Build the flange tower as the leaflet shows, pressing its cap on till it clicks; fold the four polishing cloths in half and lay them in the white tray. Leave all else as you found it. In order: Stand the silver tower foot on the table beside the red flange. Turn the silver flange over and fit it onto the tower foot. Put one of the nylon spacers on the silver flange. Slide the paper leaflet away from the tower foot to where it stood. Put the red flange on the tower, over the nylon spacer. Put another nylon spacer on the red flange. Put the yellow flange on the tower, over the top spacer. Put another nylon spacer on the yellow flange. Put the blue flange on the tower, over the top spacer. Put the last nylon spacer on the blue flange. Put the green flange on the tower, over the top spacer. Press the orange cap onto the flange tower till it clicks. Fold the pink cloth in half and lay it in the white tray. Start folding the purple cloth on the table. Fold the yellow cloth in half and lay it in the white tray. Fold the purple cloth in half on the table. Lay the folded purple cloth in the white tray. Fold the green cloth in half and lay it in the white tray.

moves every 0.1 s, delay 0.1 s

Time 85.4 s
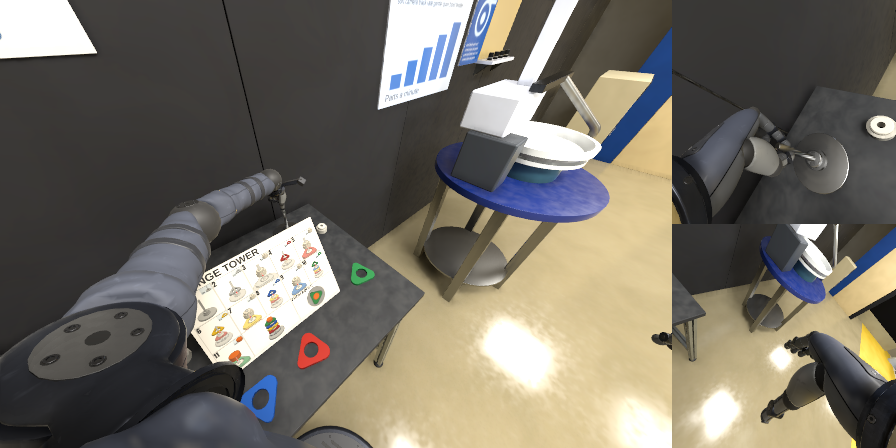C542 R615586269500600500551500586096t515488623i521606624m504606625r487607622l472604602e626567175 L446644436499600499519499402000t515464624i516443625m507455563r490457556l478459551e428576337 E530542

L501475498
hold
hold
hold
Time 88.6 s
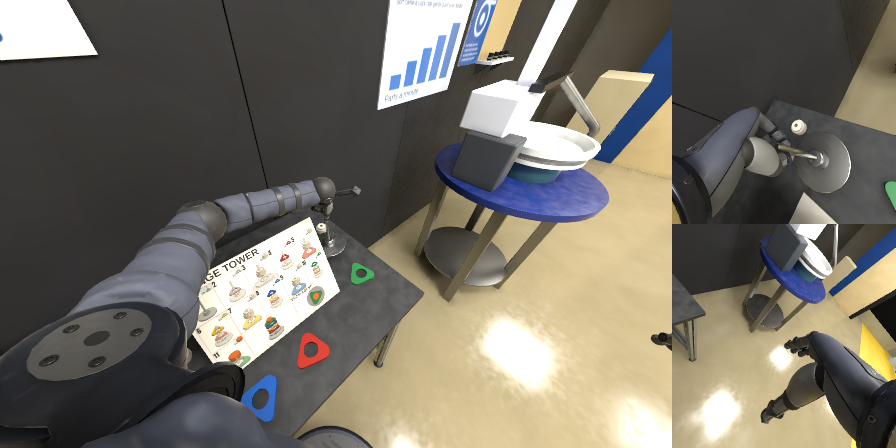C542 R615587269500600500551500586096t515488623i521606624m504606625r487607622l472604602e626567175 L494637410500600500512500401000t515464624i516443625m507455563r490457556l478459551e430577338 E530542

L527491472500506499500e505501501
L527491471500506499500e506500502
L528492471500506500500e508501502
L528492471500506500500e509502502
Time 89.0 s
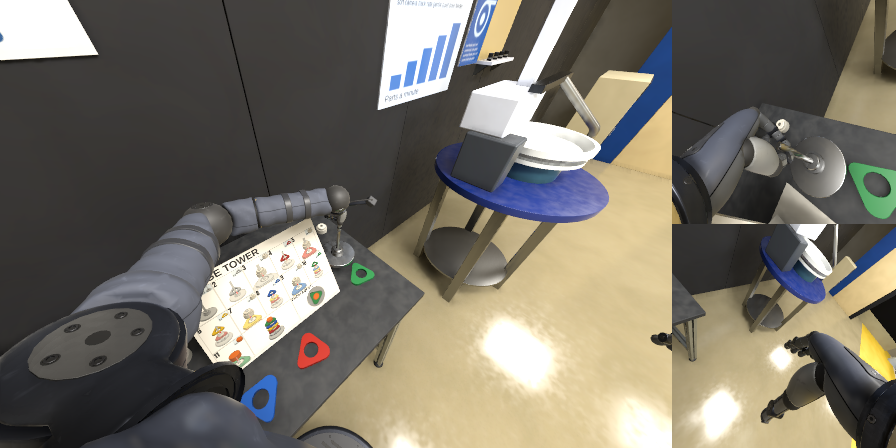C542 R615587269500600500551500586096t515488623i521606624m504606625r487607622l472604602e626567175 L505637399500600500504500400000t515463624i516443625m507455563r490457556l478459551e433578338 E530542

L526492471500506500500e510502502
L524492470500506500500e508502501
L521492468500506500500e507501501
L518492466500505500500e506501501
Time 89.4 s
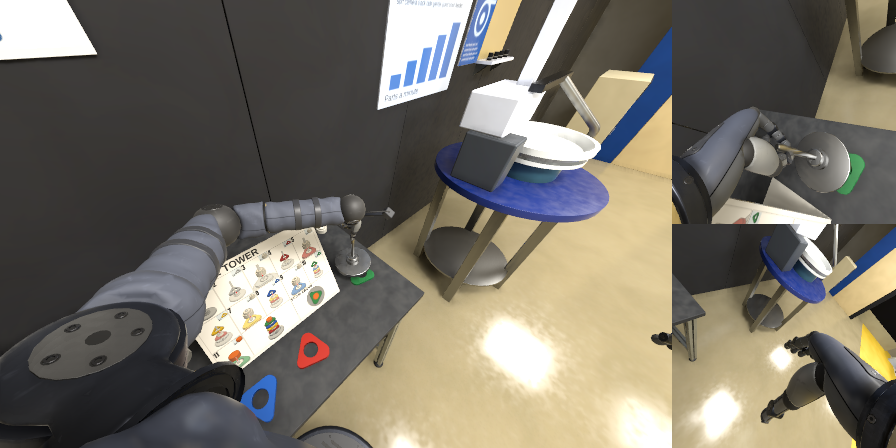C542 R615587269500600500551500586096t515488623i521606624m504606625r487607622l472604602e626567175 L517637387500600500495500400000t515463624i516443625m507455563r490457556l478459551e437580338 E530542

L516492465500505499500e505502500
L515493464500506500500e505502500
L515493464500505500500e505503500
L512493463500505500500e505503500
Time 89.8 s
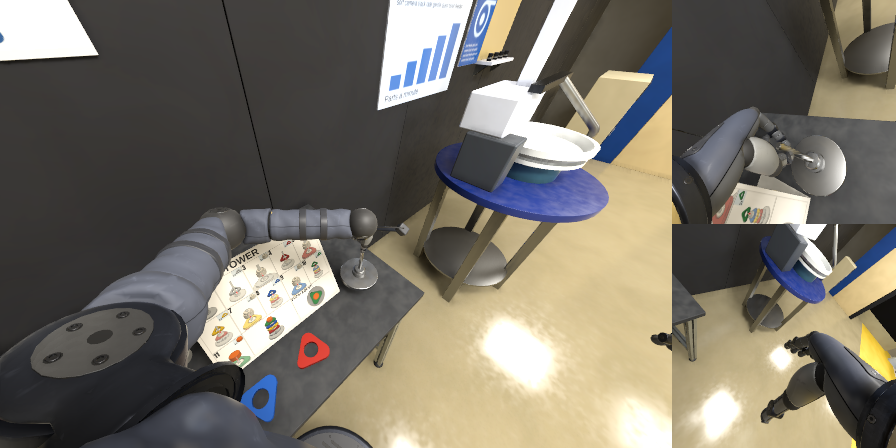C542 R615587269500600500551500586096t515488623i521606624m504606625r487607622l472604602e626567175 L524637373500600500486500401000t515463624i516443625m507455563r490457556l478459551e440582339 E530542

L506493464500505500500e500501500
L498493464500505500500e495501499
L491494465500504500500e490501498
L485494466500504500500e486500497
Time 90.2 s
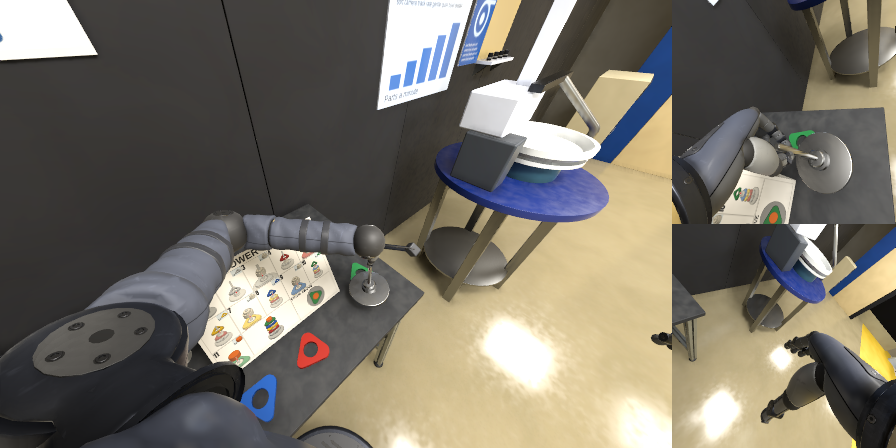C542 R615587269500600500551500586096t515488623i521606624m504606625r487607622l472604602e626567175 L527636358500600500479500402000t515464624i516443625m507455563r490457556l478459551e439584338 E530542

L482495466499504500500e484500496
L480496466499504500500e483500495
L481496466500504500500e484500495
L484495470500503500500e488500496
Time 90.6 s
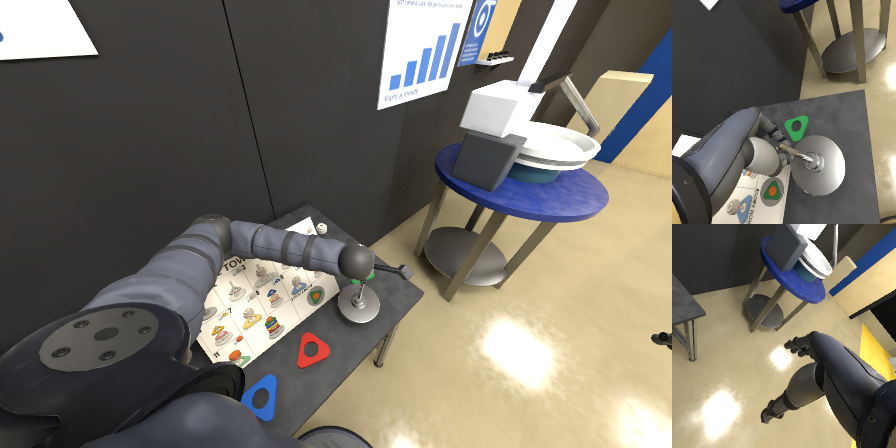C542 R615586269500600500551500586096t515488623i521606624m504606625r487607622l472604602e626567175 L520637344500600500473500404000t515463624i516443625m507455563r490457556l478459551e433585336 E530542

L489494478500502500500e492499498
L494494487e496499499
Le499498500
hold
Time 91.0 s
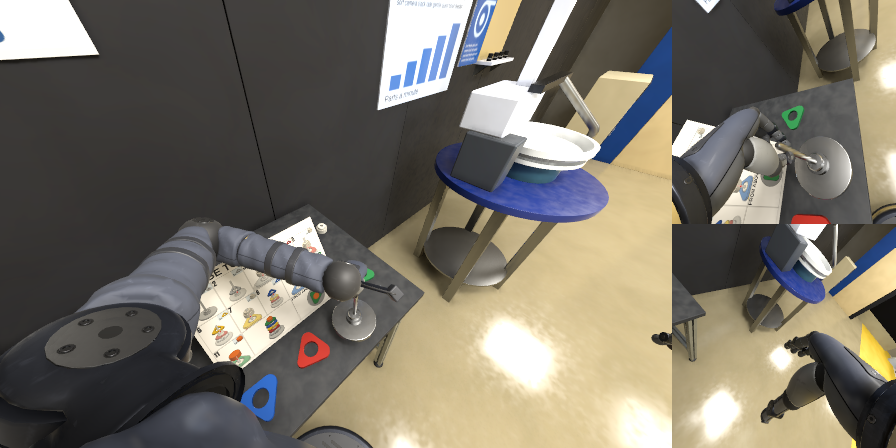C542 R615586269500600500551500586096t515488623i521606624m504606625r487607622l472604602e626567176 L514637335501600500470500405000t514463624i516443625m507455563r490457556l478459551e429586335 E530542

L500494499
hold
hold
hold
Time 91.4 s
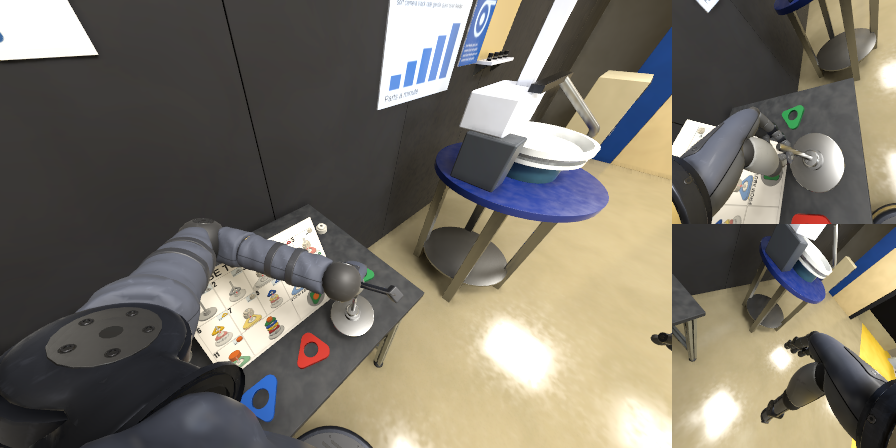C542 R615587269500600500551500586096t515488623i521606624m504606625r487607622l472604602e626567175 L514638335500600500470500404000t514464624i516443625m507455563r490457556l478459551e429586334 E530542

L500496498
L500498499
L499499499
L499499499
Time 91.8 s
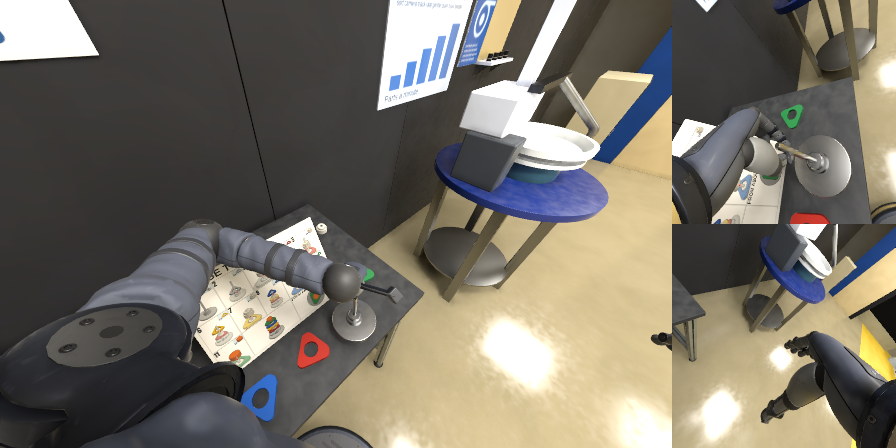C542 R615587269500600500551500586096t515488623i521606624m504606625r487607622l472604602e626567176 L514639334500600500470500405000t514463624i516443625m507455563r490457556l478459551e429586334 E530542

L499499499
L500499498
L500499497
L500499498
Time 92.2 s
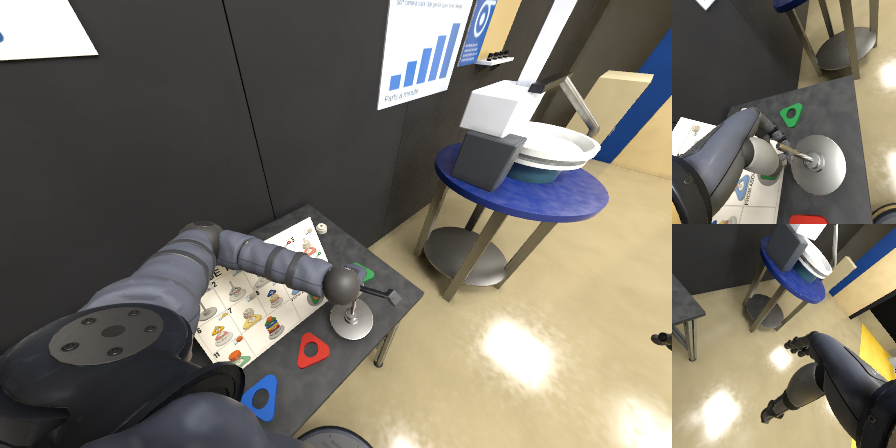C542 R615587269500600500551500586096t515488623i521606624m504606625r487607622l472604602e626567175 L514641334500600500470500405000t514463624i516443625m507455563r490457556l478459551e429587334 E530542

L500499499e500499501
L500499499e501499501
L500498499e500499500
R500499498 L500497498e500499500
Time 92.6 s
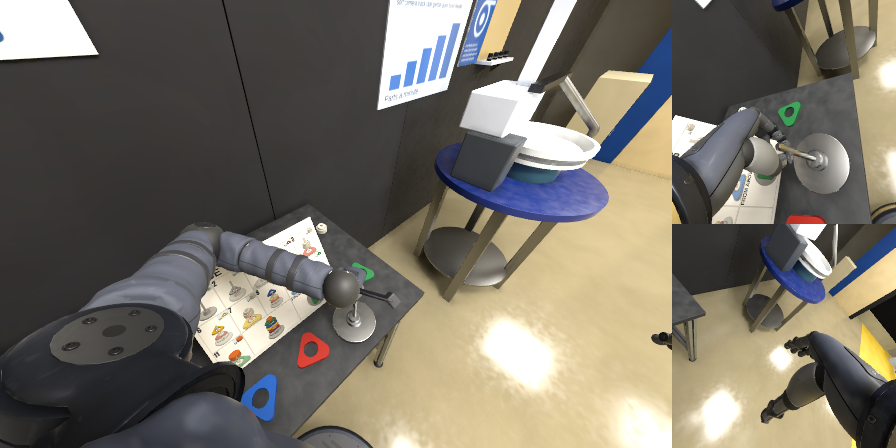C542 R615586269500600500551500586096t515488623i521606624m504606625r487607622l472604602e626567176 L514644334500600500470500405000t514463624i516443625m507455563r490457556l478459551e429588333 E530542

L499497498e500499500
L499497498e500500500
L500499498
L500500498
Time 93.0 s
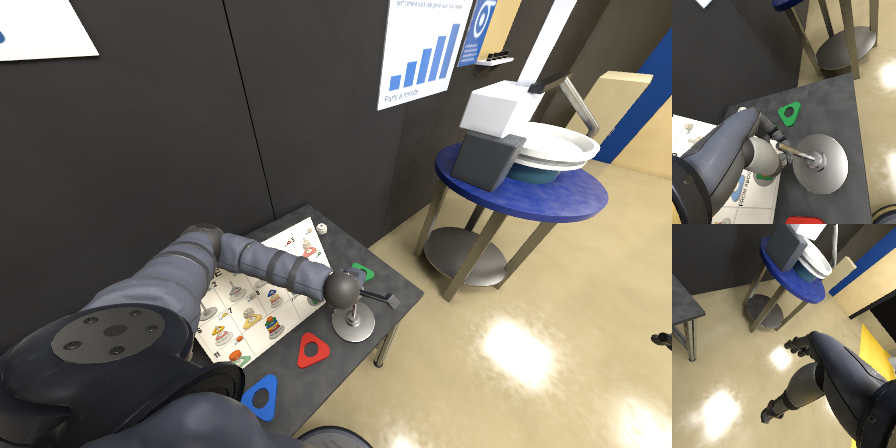C542 R615587269500600500551500586096t515488623i521606624m504606625r487607622l472604602e626567176 L514645335501600500470501405000t514463624i516443625m507455563r490457556l478459551e429588333 E530542

L499501498
hold
L500494499500500500500
hold
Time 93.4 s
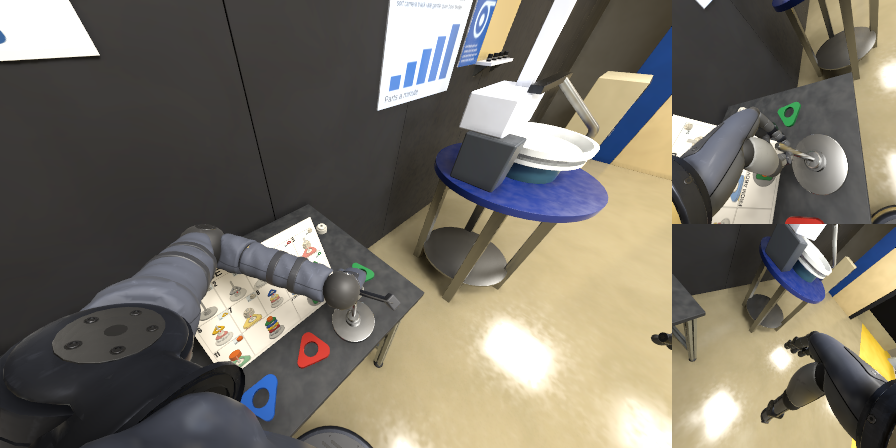C542 R615587269500600500551500586096t515488623i521606624m504606625r487607622l472604602e626567176 L514645335501600501470501405000t514463624i516443625m507455563r490457556l478459551e429589333 E530542

L500495499
hold
hold
hold
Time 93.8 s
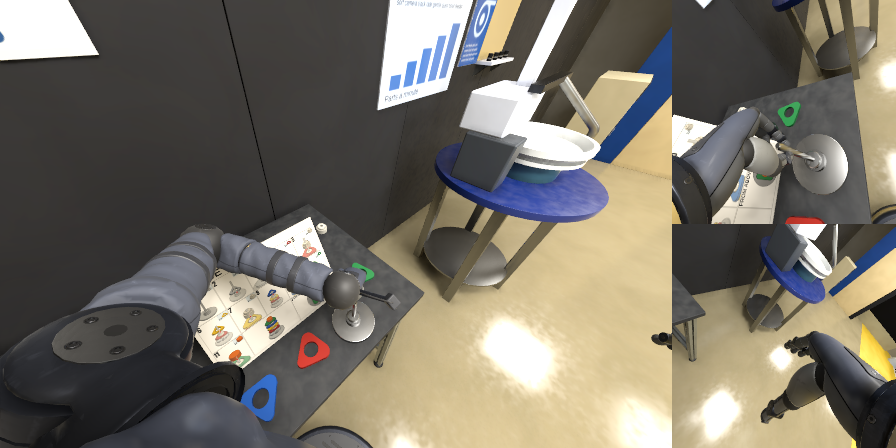C542 R615587269500600500551500586096t515488623i521606624m504606625r487607622l472604602e626567176 L514645335501600500470501405000t514463624i516443625m507455563r490457556l478459551e429589333 E530542

L500496498499501500500
L500503498t504474489i505526487
L499503498500500500500t501491497i501510497
L499502498t501501500i500499500
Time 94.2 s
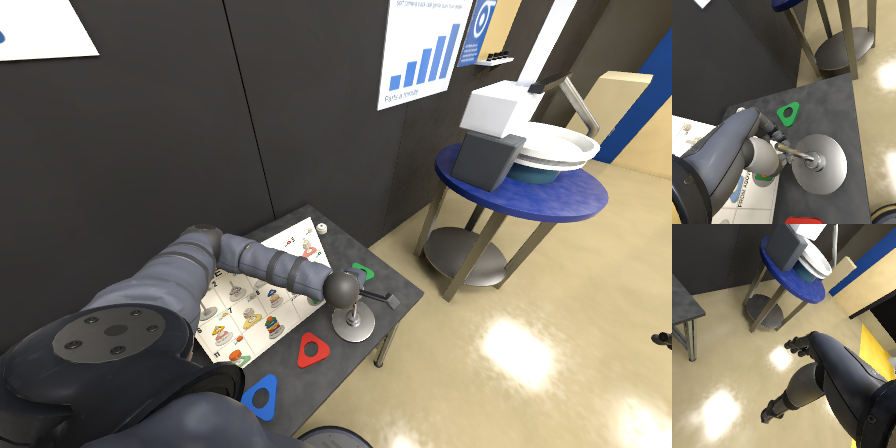C542 R615587269500600500551500586096t515488623i521606624m504606625r487607622l472604602e626567176 L515645335501600500470500405000t513463624i516443625m507455563r490457556l478459551e429589333 E530542

Lt500502500i500498500
Lt501503500i500497500
Lt501504500i500497500
Lt501512500i499488499m500502503r500502504l500500503
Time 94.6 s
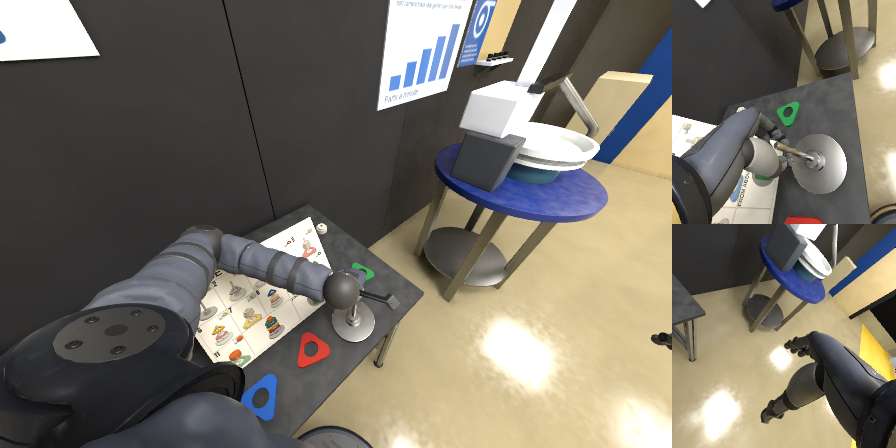C542 R615587269500600500551500586096t515488623i521606624m504606625r487607622l472604602e626567176 L514645335501600500470500405004t514466624i516439626m507455563r490457556l478459551e429589333 E530542

Lt501514500i500484499m500501503l500501503
Li500488500m500501508r500502507l501502506
Li500495500m500499507l500501503
Lm500500506r500500504
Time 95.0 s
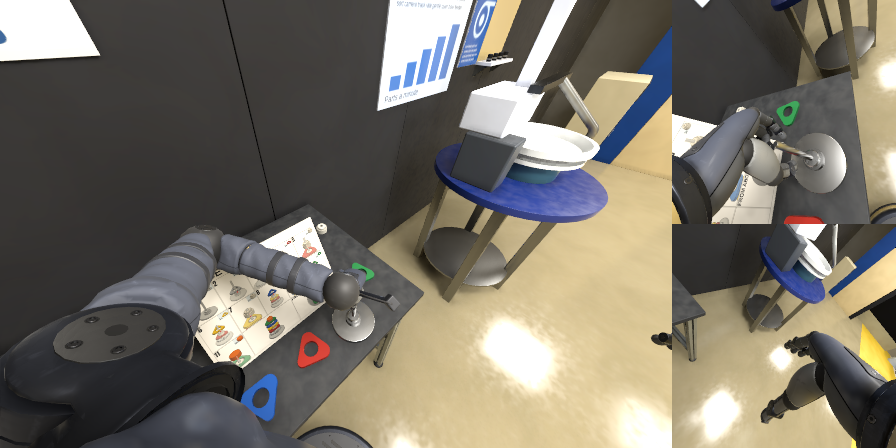C542 R615587269500600500551500586096t515488623i521606624m504606625r487607622l472604602e626567176 L514646335501600500470500405024t515479624i516425625m507457568r490459561l479460555e429589333 E530542

Lt500501501m500500503r500500502l500500502
Lm499500503r500500502
Lm499500504r500500502
Lm499499505l500500502
Lm500499505
hold
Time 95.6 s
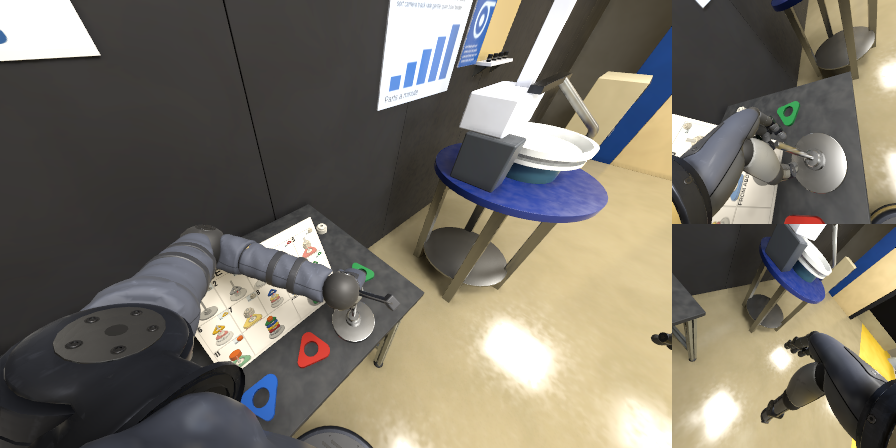C542 R615587270500600500551500586096t515488623i521606624m504606625r487607622l472604602e626567176 L514645335501600500470500405025t515481625i515425625m506457573r490459565l478460559e429589334 E530542

R501500499 Lt500501499m500499504l501501501
R503502494500498500500 L501496500
R504502491500494500500 L501491500t500501500m500499503
R505502484500492500500e478416459 L500485500t500503500i499497500
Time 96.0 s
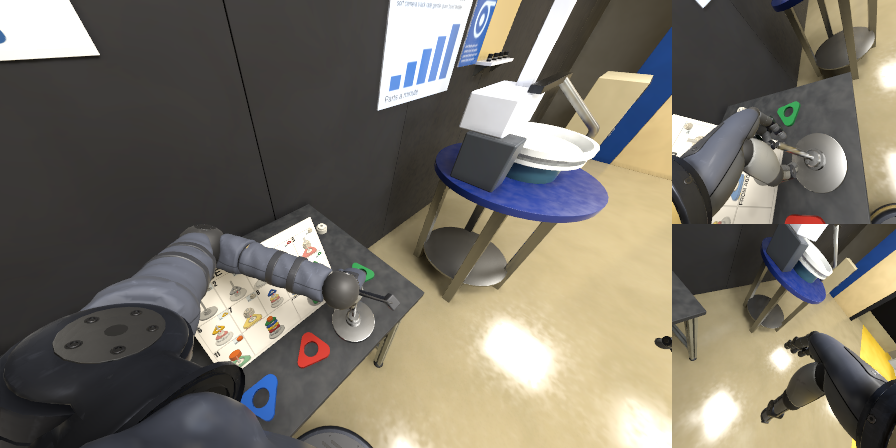C542 R616587267500600500549500587096t515488623i521606624m504606625r487607622l472604602e625563172 L514644334501600500470500405026t515482624i515425625m506456577r490459566l479461560e428589333 E530542

R507503476500491500500 L499478500m500500498
R512504468501490501500 L498474500t501505500i500495500
R514505465501489501500 L497472500t500504500
R514505465500488500500 L497471499499500499500t500505500i500496500m500500499
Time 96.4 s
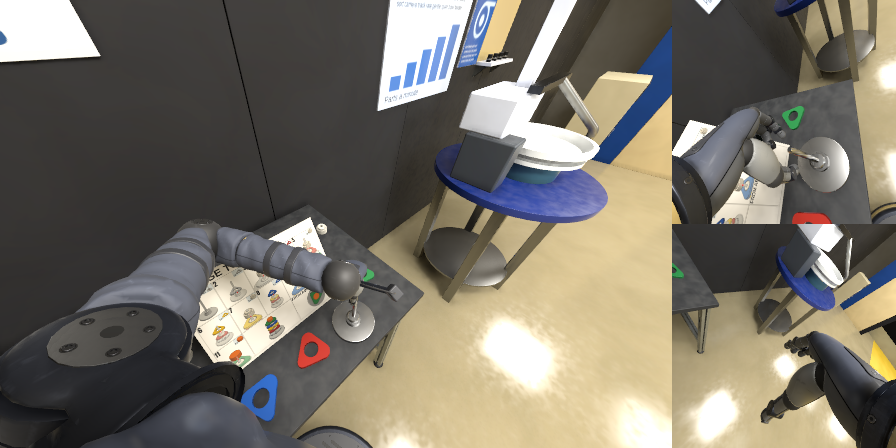C542 R619589257500600500535500594096t515488623i521606624m504606625r487607622l472604602e613531156 L514635335501600500470500405032t515485624i515421625m506456575r490459566l479461560e429586335 E530542

R514505466500488500500 L496470499499501497500t500505500i500495500e493484503
R514505466501487500500 L494470499499501496500
R513506466500486500500 L492470499498501496500t500507500i500493500
R512506466499486500500 L491470499498501496500t500503500i500497500
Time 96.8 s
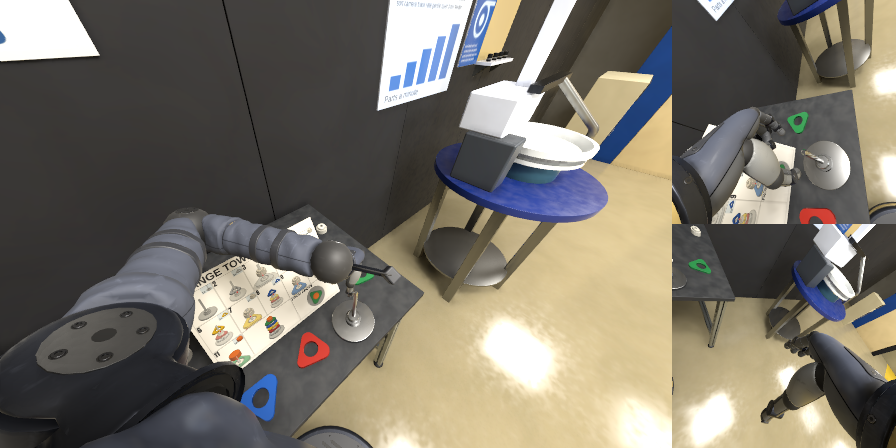C542 R625591242500600501517499599096t515488623i521606624m504606625r487607622l472604602e599525145 L512621334505600498469500405040t515491624i515416625m506456575r490459566l479461560e425579336 E530542

R512506466499486500500 L492471499498501496500t500508500i500492500
R512506466500487500500 L492471499498501496500t500503500i500497500
R513506466500487500500 L492471499498501496500t500510500i500491500
R512505468499487500500 L492473499499501496500t500504500i500497500
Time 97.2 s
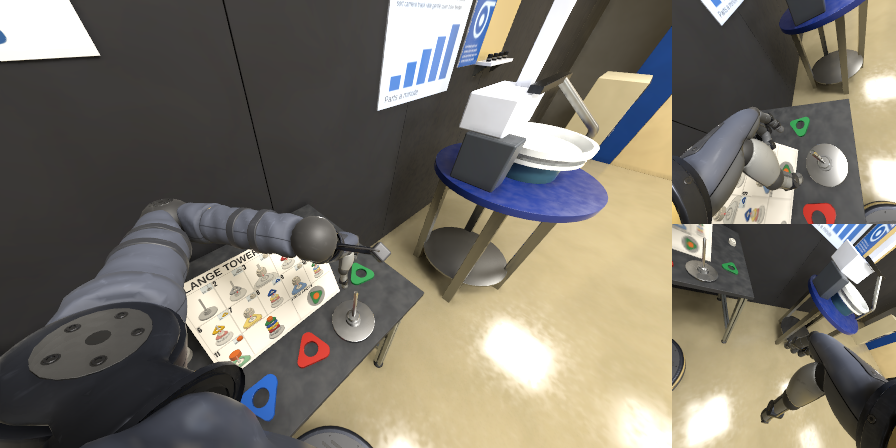C542 R630594227500600501497499600096t515488623i521606624m504606625r487607622l472604602e592531138 L508609334512599495468499405050t515497624i515409625m506456575r490459566l479461560e418573335 E530542

R509504476499490500500 L494479500499501497500t500508500i500493500
R506503484499494500500 L496486500499501498500t500504500
R503501493499497500500 Li500496500
L500499500
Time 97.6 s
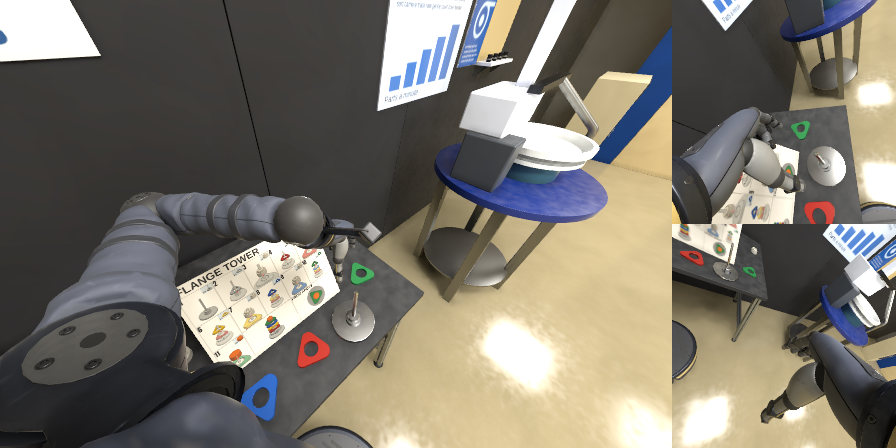C542 R634596218500600500484500599096t515488623i521606624m504606625r487607622l472604602e590535136 L506600333516599494466500406062t515506624i515401625m506456575r490459566l479461560e413568334 E530542

hold
hold
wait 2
L499501501
L499503502
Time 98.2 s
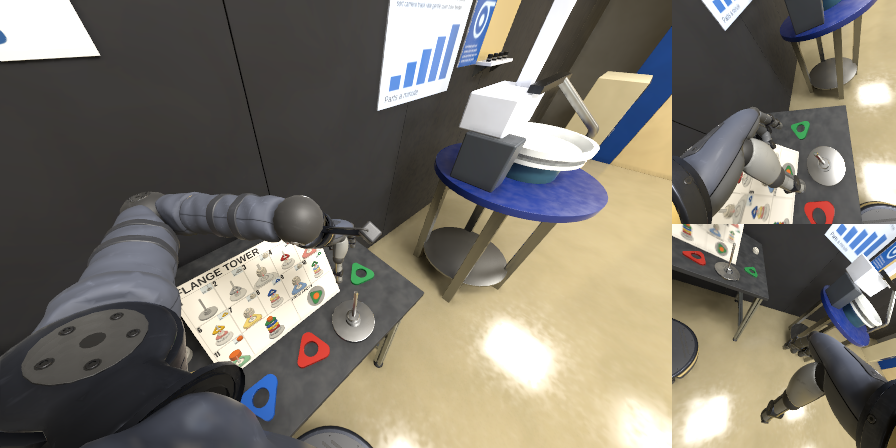C542 R634596218500600500484500599096t515488623i521606624m504606625r487607622l472604602e590535136 L506600333515599494466500406063t515506624i515400625m506456575r490459566l479461560e413568334 E530542

L498503502
hold
hold
L500500500
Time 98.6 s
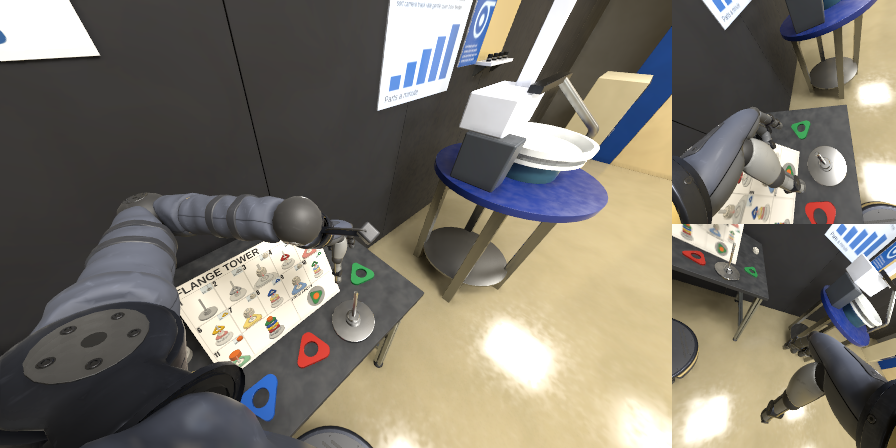C542 R634596218500600500484500599096t515488623i521606624m504606625r487607622l472604602e590535136 L506601334515599494466499406063t515506624i515400625m506456575r490459566l479461560e412568333 E530542

hold
B500500502
B500500508
L500500500 B500500517
B500500528
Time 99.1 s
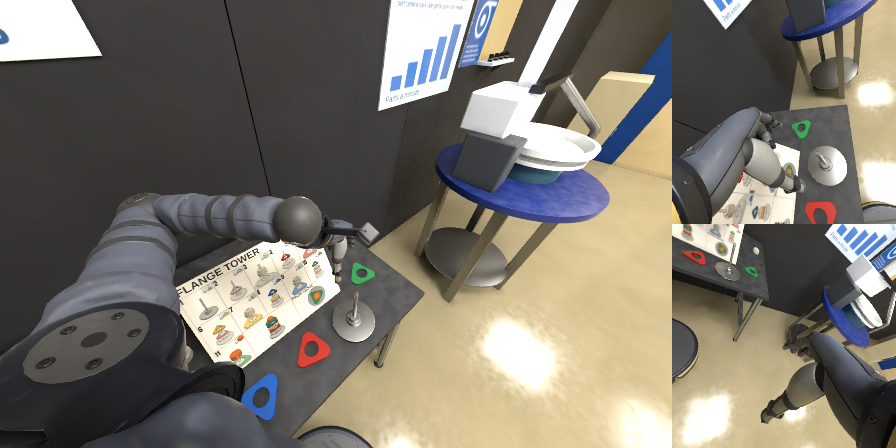C542 R634596218500600500484500599096t515488623i521606624m504606625r487607622l472604602e590535136 L506601334515599494466499406063t515506624i515400625m506456575r490459566l479461560e412568333 E530542

R499500501 L499500501 B500500539
B500500548
B500500555
R500499501 L499500500 B500500562
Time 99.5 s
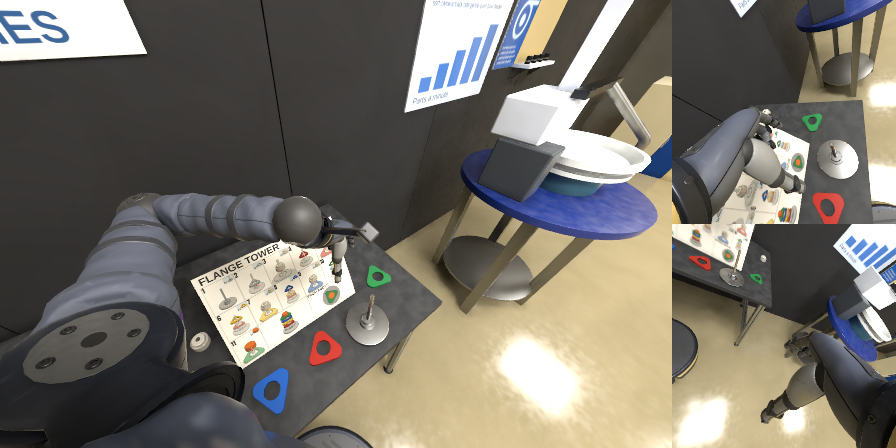C542 R634596218500600500484500599096t515488623i521606624m504606625r487607622l472604602e590535136 L506601334515599494466500406063t515506624i515400625m506456575r490459566l479461560e412568333 E530542

B500500569
R500500501 B500500574
L499500500 B500500577
B500500578
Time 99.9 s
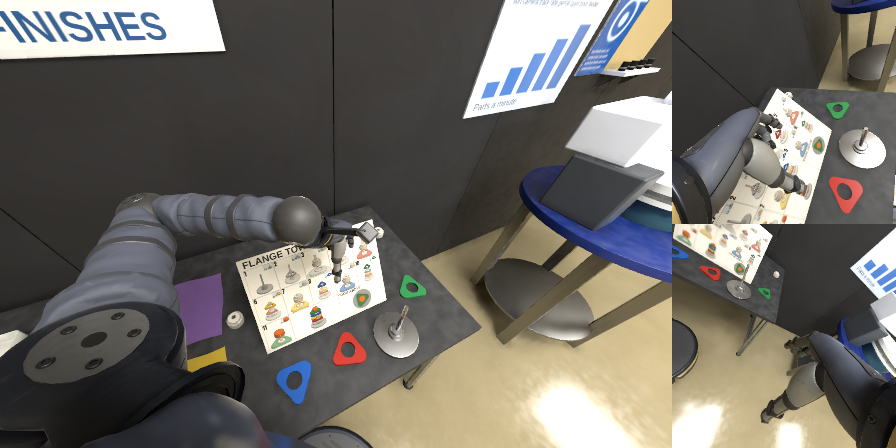C542 R634596218500600500484500599096t515488623i521606624m504606625r487607622l472604602e590535136 L505601334515599494466499406063t515506624i515400625m506456575r490459566l479461560e412568333 E530542

B500500579
B500500579
B500500578
B500500574
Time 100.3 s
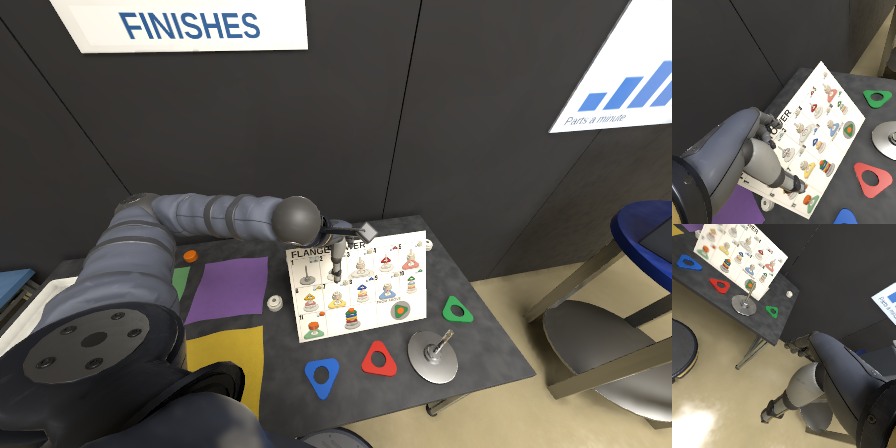C542 R634596218500600500484500599096t515488623i521606624m504606625r487607622l472604602e590535136 L505601334515599494466499406063t515506624i515400625m506456575r490459566l479461560e411568333 E530542

B500500569
B500500563
B500500556
R500500499 Le500495501 B500500547
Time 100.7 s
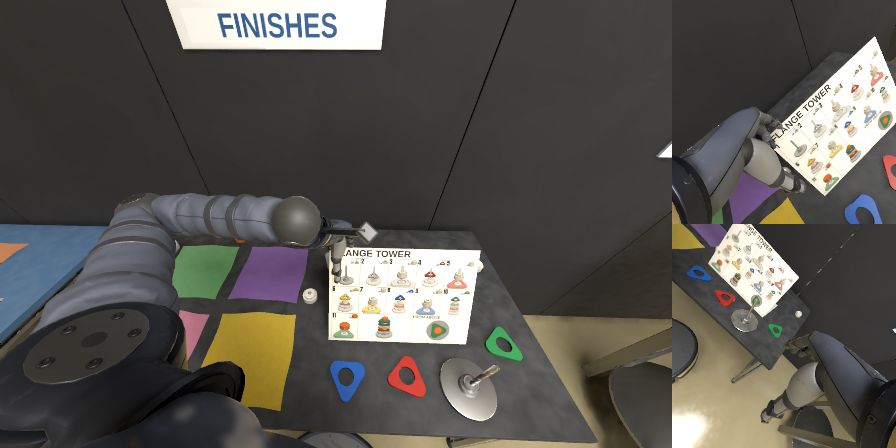C542 R634596218500600500484500599096t515488623i521606624m504606625r487607622l472604602e591535136 L505601334516599494466499406063t515506624i515400625m506456575r490459566l479461560e412568333 E530542

L501500499 B500500538
R500500499 B500500529
R500500499 B500500519
R500500499 L501500500 B500500509
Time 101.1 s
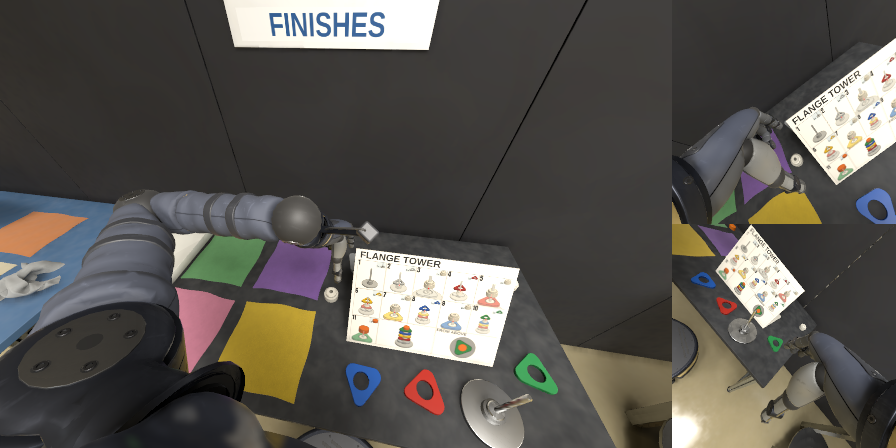C542 R634595218500600500484500599096t515488623i521606624m504606625r487607622l472604602e590535136 L506601334516599494466499406063t515506624i515400625m506456575r490459566l479461560e412566333 E530542

R500500498
hold
hold
hold
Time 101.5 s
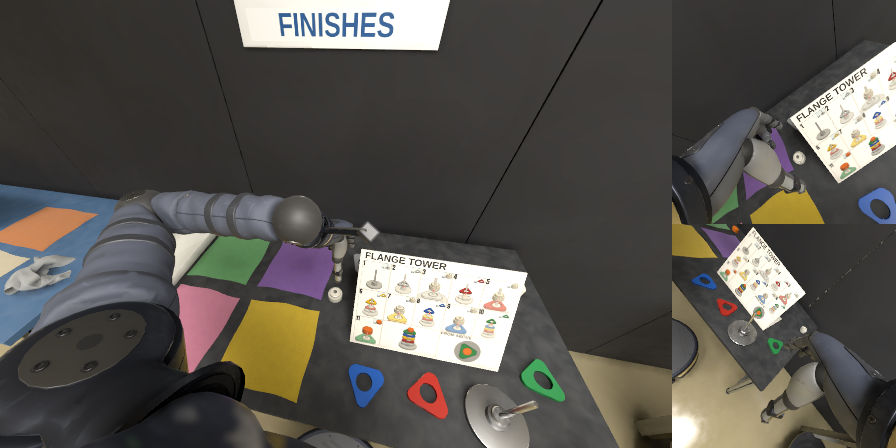C542 R634595218500600500484500599096t515488623i521606624m504606625r487607622l472604602e590535136 L506601334516599494466499406063t515506624i515400625m506456575r490459566l479461560e412567333 E530542

hold
L502501510499501498500t500501500i500499500
L504502522499501496500t500503500i500497500
L506504532498502495500
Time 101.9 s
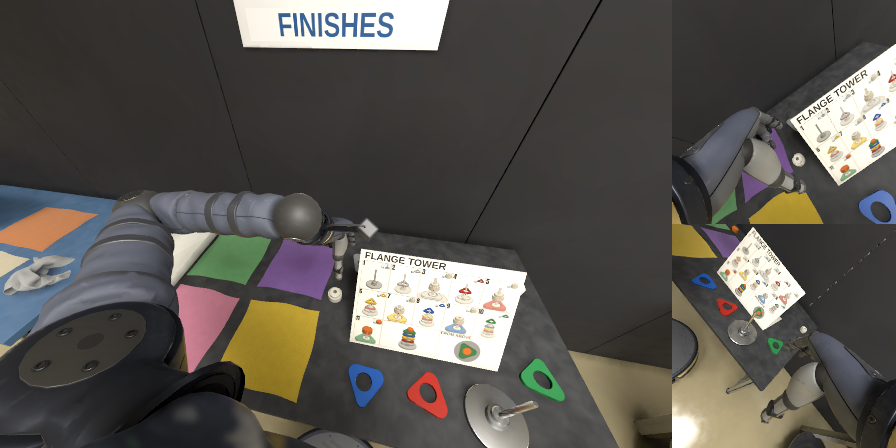C542 R634595218500600500484500599096t515488623i521606624m504606625r487607622l472604602e590535136 L507601337517598493465499406064t515507624i515399625m506456575r490459566l479461560e411567333 E530542

L507505540498502493500t500503499i500497499
L508505544498502492500
L509505544497503492500t500503499i500496499
L509506543497503492500
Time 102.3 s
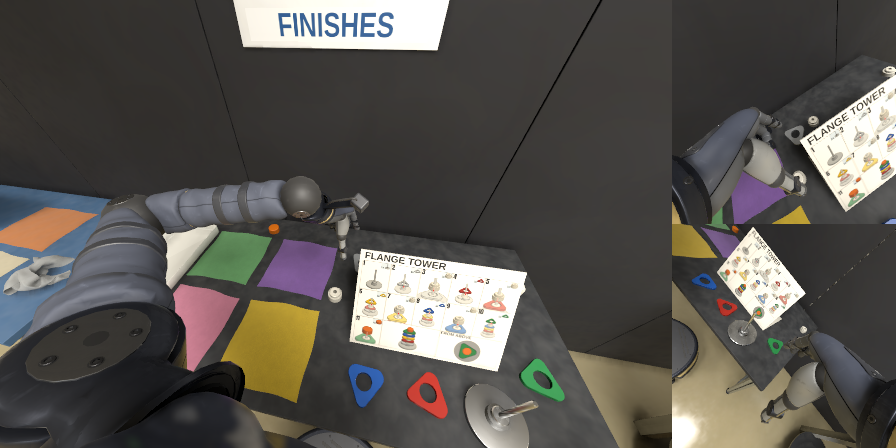C542 R634595218500600500484500599096t515488623i521606624m504606625r487607622l472604602e590535136 L511603354526596489462499407068t515510624i515397625m506456575r490459566l479461560e408567331 E530542

L510508542498503492500
L512512539498503493500e509505505
L515517536498503494500
L516521535498503495500
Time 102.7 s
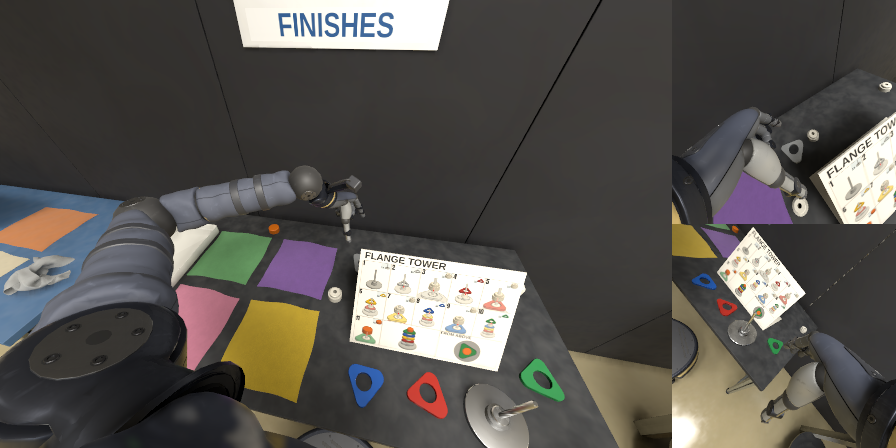C542 R634595218500600500484500599096t515488623i521606624m504606625r487607622l472604602e590535136 L516608371535592483457499410071t515512623i515395624m506456575r490459566l479461560e410569332 E530542

L517524533498504495500
L518525533498504494500
L517524531498503494500
L513519524499502496500
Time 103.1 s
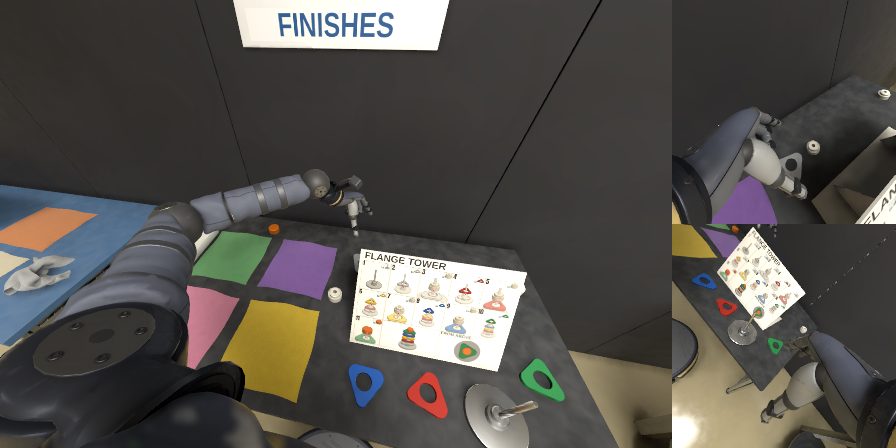C542 R634595218500600500484500599096t515488623i521606624m504606625r487607622l472604602e590535136 L524618385541588477452499412071t515512623i515395624m506456575r490459566l479461560e420575335 E530542

L509513516500501498500
L505506507500501499500
L502501502
hold
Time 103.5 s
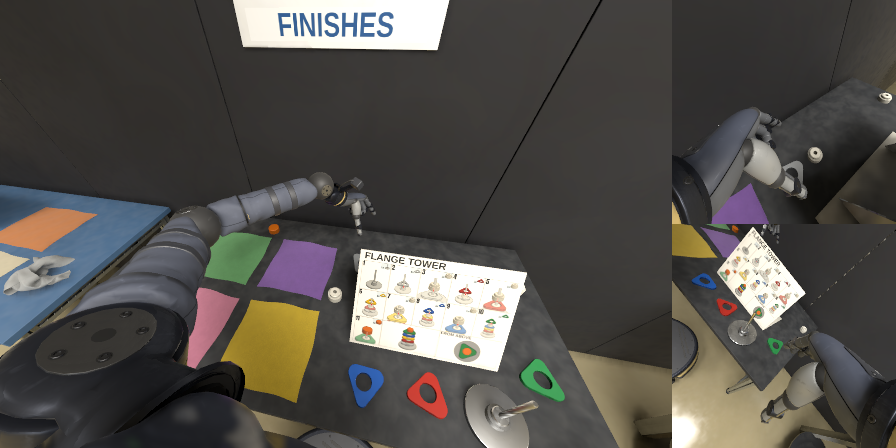C542 R634595218500600500484500599096t515488623i521606624m504606625r487607622l472604602e590535136 L527623391543587475450500413071t515512623i515395624m506456575r490459566l479461560e427579337 E530542

hold
hold
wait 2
R500503500e500504500 L500503500e499501500
R500509500e500510500 L499509500e499507500
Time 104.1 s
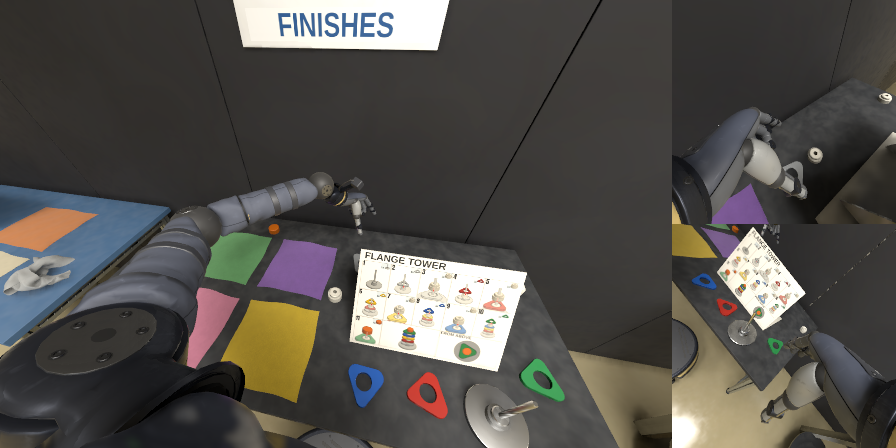C542 R634595218500600500484500599096t515488623i521606624m504606625r487607622l472604602e590535136 L527622391543587475450500413071t515512623i515395624m506456575r490459566l479461560e427579337 E530542

R500516500e500516500 L499516500e499515500
R500521500e500519500 L500522500e500521500
R500526500e500521500 L501526500e500524499
R500525500e500522500 L500525500e500523499
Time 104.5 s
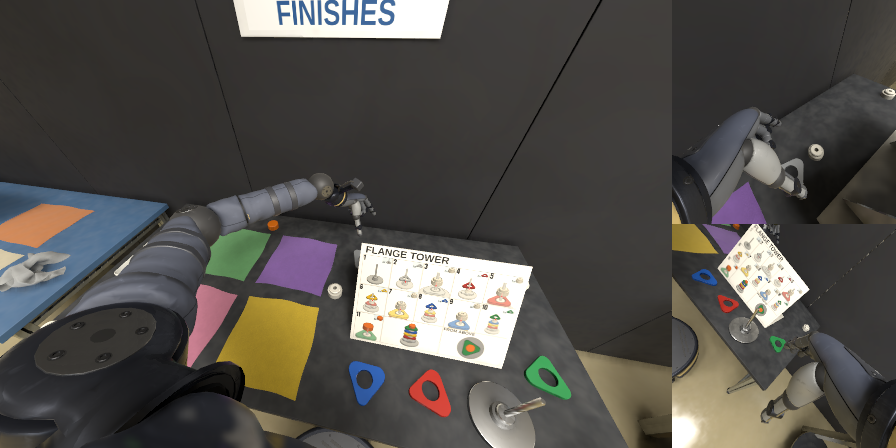C542 R634596218500600500484500599096t515488623i521606624m504606625r487607622l472604602e590533136 L527623391543587475450500413071t515512623i515395624m506456575r490459566l479461560e427578337 E530542

R500521500e500521500 L500521500e499521500
R500521500e500522500 L500521500e499521500
R500523499e500523500 L500523500e500523500
R500522500e500523500 L500522500e499523499
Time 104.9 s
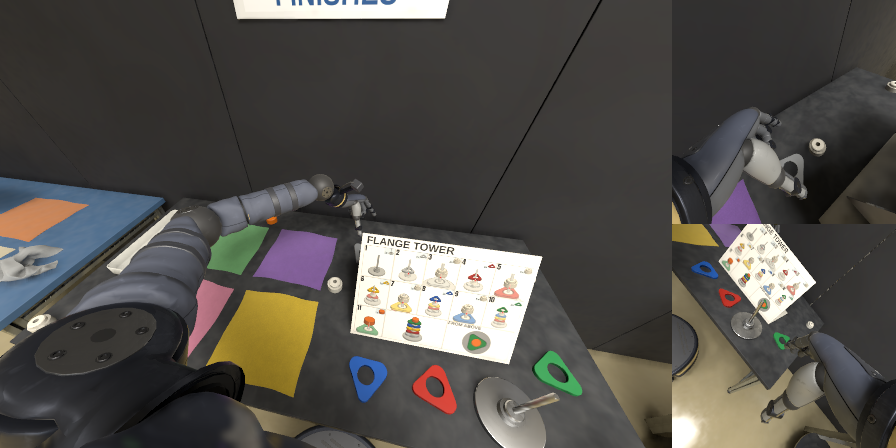C542 R634597218500600500484500599096t515488623i521606624m504606625r487607622l472604602e590533136 L527624391543587475450500413071t515512623i515395624m506456575r490459566l479461560e427578337 E530542

R500521500e500522500 L500522500e499522500
R499521500e500522500 L500522500e499522500
R499522500e500522500 L499522500e499523500
R500523500e500523500 L500522500e499523499
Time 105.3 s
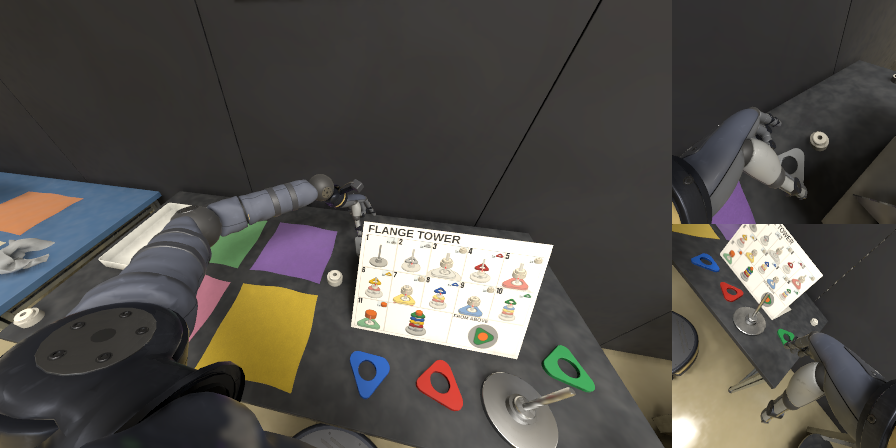C542 R633597218500600500484500599096t515488623i521606624m504606625r487607622l472604602e590533136 L527624391543587475450500413071t515512623i515395624m506456575r490459566l479461560e427578337 E530542

R500522500e500523500 L500522500e500522500
R500517500e499522500 L500518500e499520500
R500511500e499517500 L500511500e499515500
R500505500
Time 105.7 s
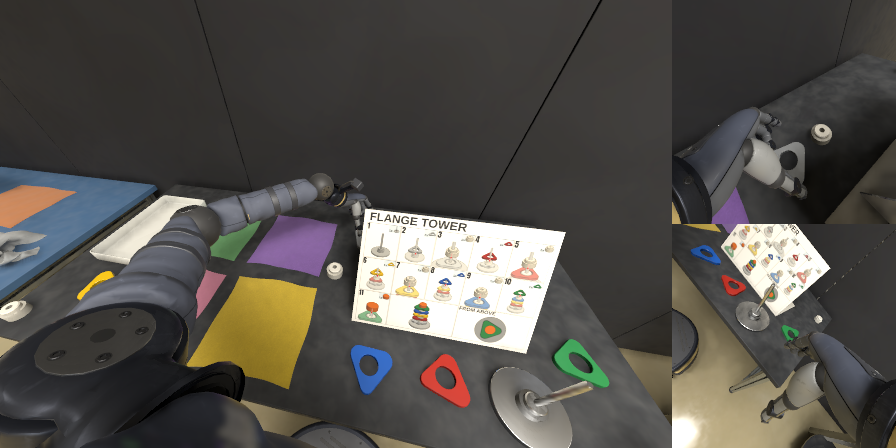C542 R633595218500600500484500599096t515488623i521606624m504606625r487607622l472604602e590533136 L527623391543587475450500413071t515512623i515395624m506456575r490459566l479461560e427578337 E530542

L500501500
hold
hold
hold
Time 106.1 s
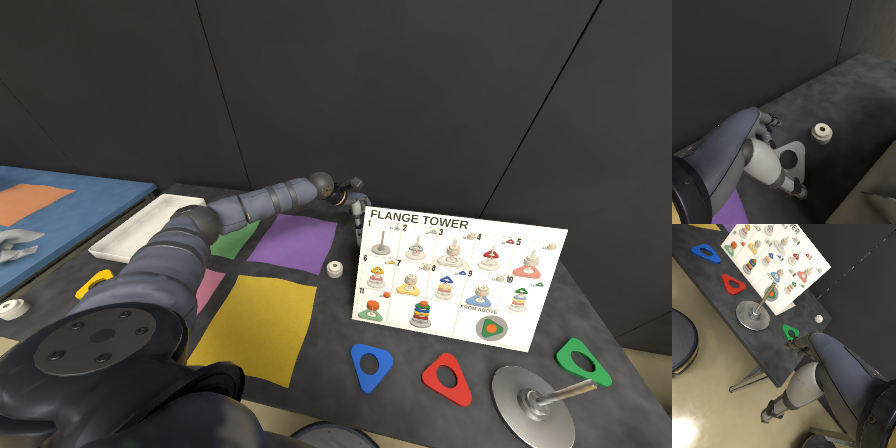C542 R634595218500600500484500599096t515488623i521606624m504606625r487607622l472604602e590535136 L527622391543587475450500413071t515512623i515395624m506456575r490459566l479461560e427579337 E530542

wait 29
L500504500500499500500
L499510500500497499500
L499516499500496499500
L499519500500496500500
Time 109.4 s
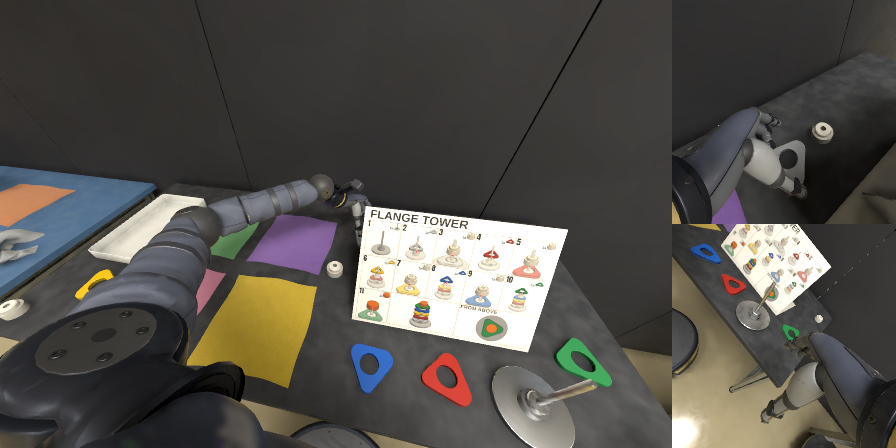C542 R634595218500600500484500599096t515488623i521606624m504606625r487607622l472604602e590535136 L527625391544587476452500412071t515512623i515395624m506456575r490459566l479461560e427580337 E530542

L500520500500496500500
L500520500500496500500
L500521500
L500520500
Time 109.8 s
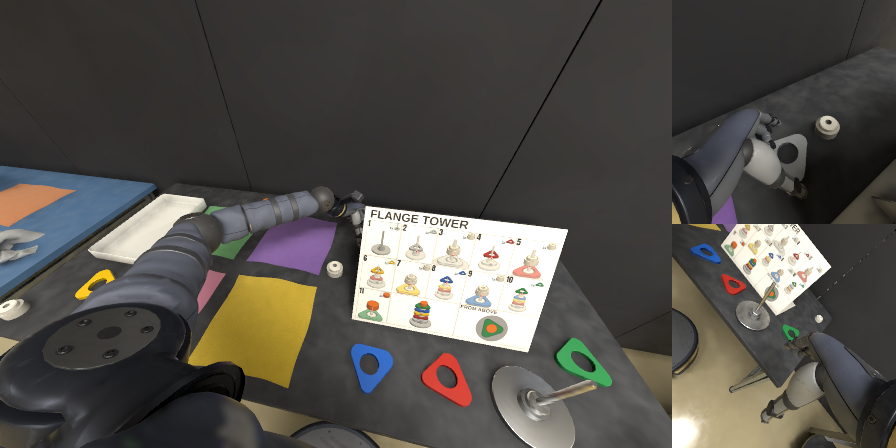C542 R634595218500600500484500599096t515488623i521606624m504606625r487607622l472604602e590535136 L527633391545586478457500410071t515512623i515395624m506456575r490459566l479461560e427583336 E530542

L500515500
L500510500
L500505500
hold
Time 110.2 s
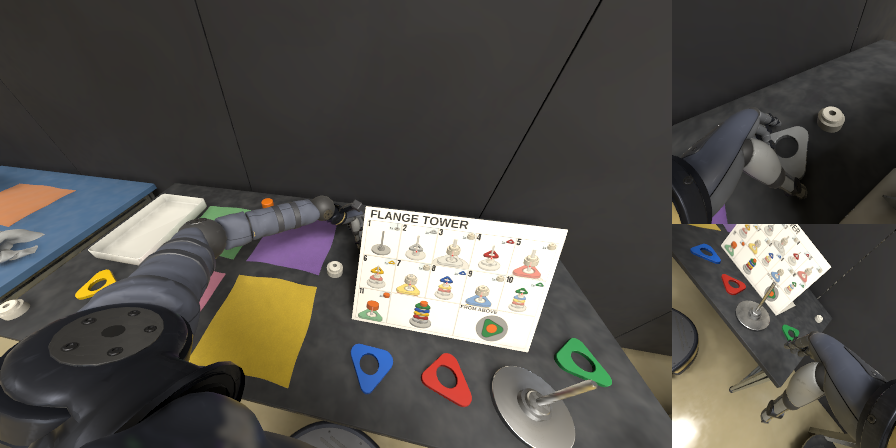C542 R634595218500600500484500599096t515488623i521606624m504606625r487607622l472604602e590535136 L527640391546586479458500409071t515512623i515395624m506456575r490459566l479461560e429586335 E530542

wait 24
L500501500
L500502500
L500503500
L500503500
